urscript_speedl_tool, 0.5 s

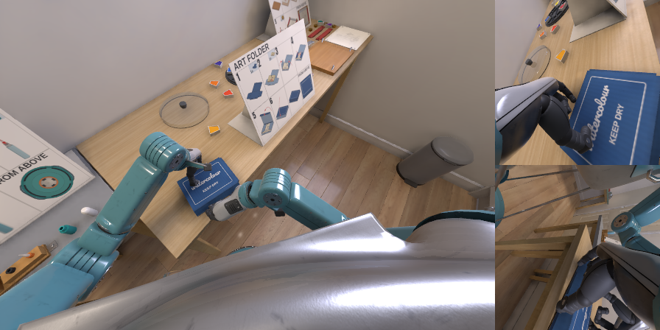R -82 513 167, -35 81 47, -80 1 -60, 57, tips 16 -3 124, 15 96 126, 6 44 74. L -168 506 264, 0 97 -23, 6 -23 -97, 37, tips 15 -11 113, 15 -83 114, 6 -43 74. Base. Camera 527, 0 86 51, 100 0 0

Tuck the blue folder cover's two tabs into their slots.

speedl(in_tool([-0.023, 0.000, 0.006, 0.00, 0.00, 0.00]), a=5) # right
rq_move(103) # right
set_thumb([0.000, 0.002, -0.001]) # right
set_index([0.000, 0.000, 0.000]) # right
set_middle([0.000, 0.000, 0.000]) # right
speedl(in_tool([0.003, 0.004, 0.002, 0.00, -0.01, 0.03]), a=5) # left
rq_move(152) # left
set_thumb([0.000, 0.000, 0.000]) # left
set_index([0.000, 0.000, 0.000]) # left
set_middle([0.000, 0.000, 0.000]) # left
set_base([0.000, 0.000, 0.000])
